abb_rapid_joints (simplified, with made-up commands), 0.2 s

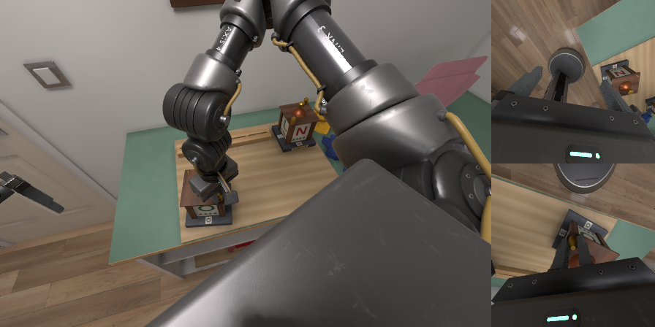R joints 112 12 -120 137 -57 -2 19, 354 -131 172, 0 0 -100, -15 99 0, 17. L joints 135 30 -106 134 -67 33 -138, 375 185 362, -1 0 -100, 46 -89 0, 110. Torso joints 812. Base. Head -36 53. Camera 110 -43 659, 48 -35 -80, -59 -81 0
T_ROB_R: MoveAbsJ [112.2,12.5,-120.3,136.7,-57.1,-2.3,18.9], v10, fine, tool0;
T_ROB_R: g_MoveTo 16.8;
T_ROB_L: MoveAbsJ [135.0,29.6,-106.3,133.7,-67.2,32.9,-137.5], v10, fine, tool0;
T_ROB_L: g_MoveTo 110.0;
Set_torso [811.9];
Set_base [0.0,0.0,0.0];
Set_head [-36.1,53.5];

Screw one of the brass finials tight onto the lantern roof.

T_ROB_R: MoveAbsJ [112.8,12.1,-120.8,136.8,-56.5,-2.2,50.7], v20, fine, tool0;
T_ROB_R: g_MoveTo 10.8;
